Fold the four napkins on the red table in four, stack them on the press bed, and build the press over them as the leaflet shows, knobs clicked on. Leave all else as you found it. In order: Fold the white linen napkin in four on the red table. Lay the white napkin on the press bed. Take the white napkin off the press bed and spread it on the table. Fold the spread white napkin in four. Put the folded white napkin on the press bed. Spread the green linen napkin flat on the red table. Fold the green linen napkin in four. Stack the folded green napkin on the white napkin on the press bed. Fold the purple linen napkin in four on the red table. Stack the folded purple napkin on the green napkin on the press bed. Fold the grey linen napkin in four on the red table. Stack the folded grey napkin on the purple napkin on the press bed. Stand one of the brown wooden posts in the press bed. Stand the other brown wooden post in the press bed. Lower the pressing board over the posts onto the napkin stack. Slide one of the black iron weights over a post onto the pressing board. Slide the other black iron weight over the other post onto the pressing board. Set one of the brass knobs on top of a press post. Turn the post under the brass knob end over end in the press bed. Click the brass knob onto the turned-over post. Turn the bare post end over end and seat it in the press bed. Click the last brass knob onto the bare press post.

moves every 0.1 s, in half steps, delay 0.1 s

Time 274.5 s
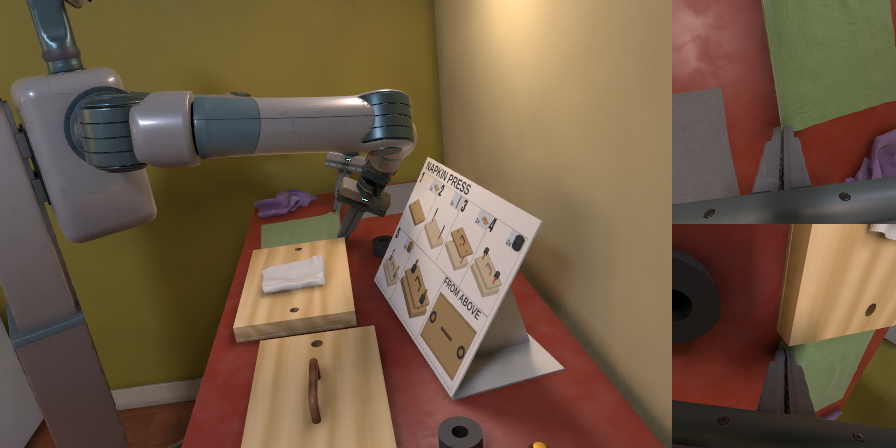C521 R486640574452582531413450497002e514547477 L484641636468594489406467497002e424555625

R494500496
hold
hold
R500500494
R499500492496498499510 L496496499501500497510
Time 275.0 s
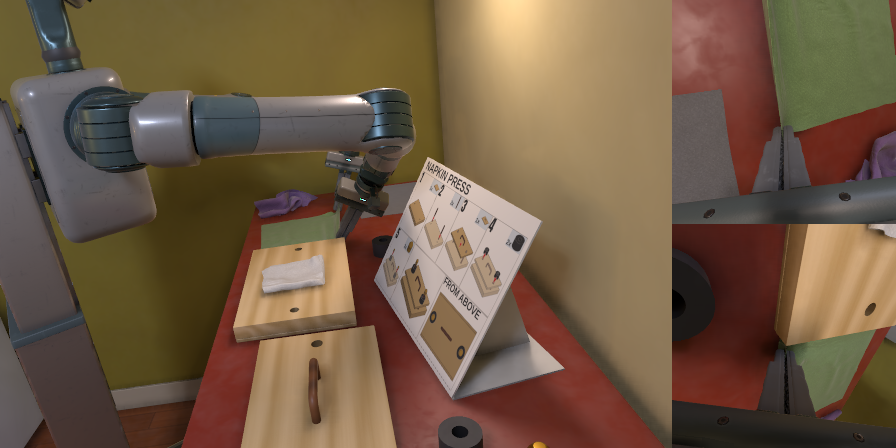C521 R486640575453582532413451496002e514546477 L484641635467594489406467497002e425555624

R504502492492498496507 L499496498503500497507
R508500497492496494505 L503496497504500494505
R511498501492496494500 L506498494504500492500
R509498501494498494500
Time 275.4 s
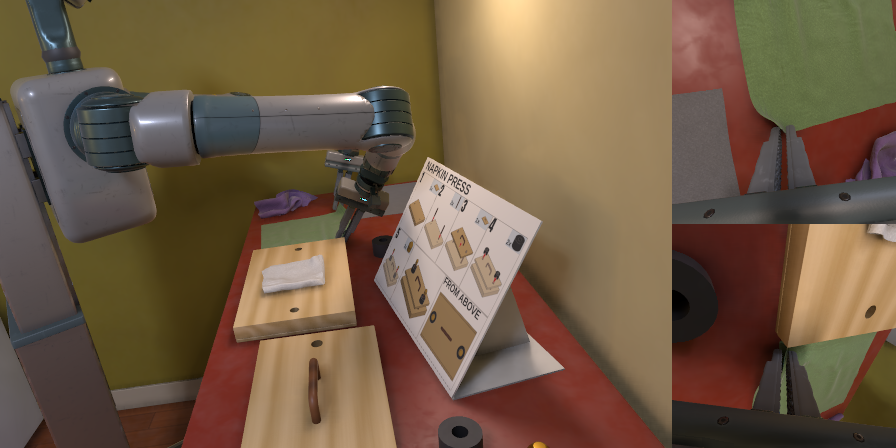C521 R487641574454584528412453497017e514545479 L484641635469595490405469496017e423554626

L501498496501500496500
hold
hold
hold
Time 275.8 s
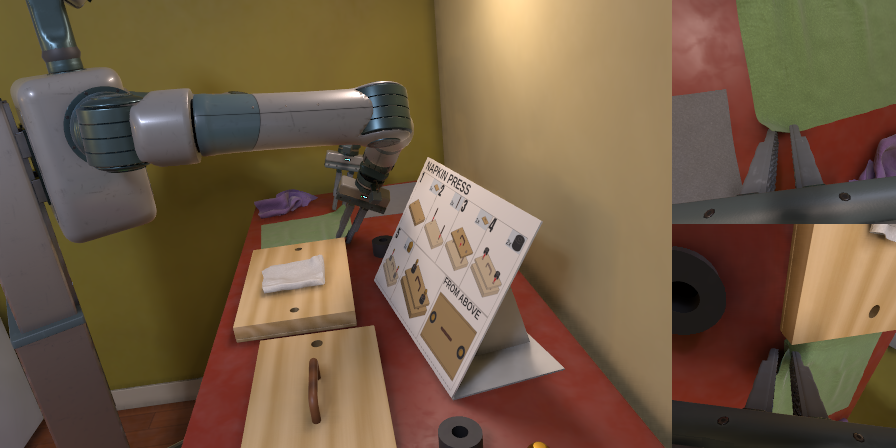C521 R488641574456586526411455497017e514544481 L485641635471595491404471496017e422554627

hold
hold
R498498501 L494498500
hold
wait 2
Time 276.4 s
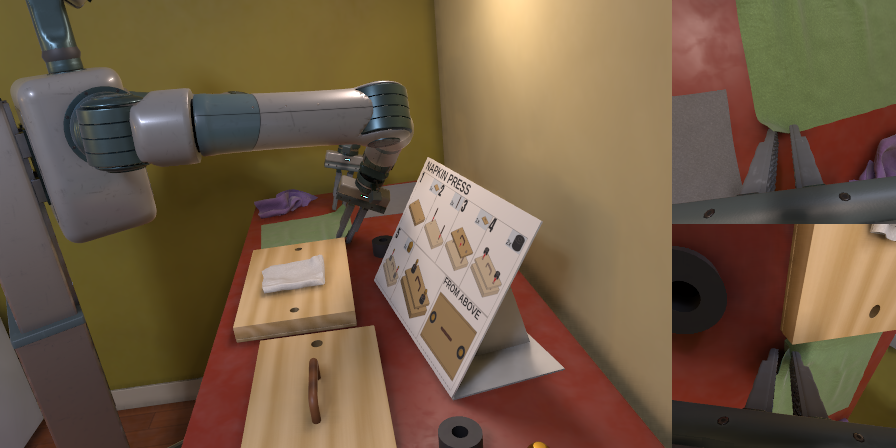C521 R488641574456586526411455497017e514544481 L485641635471595491404471496017e422554628

R507500502499498496500 L506498498503500497500
R516500503497498491500 L516500497504500492500
R527500504495496485500 L527502497504500488500
R531500504492496482500 L531502498506502485500
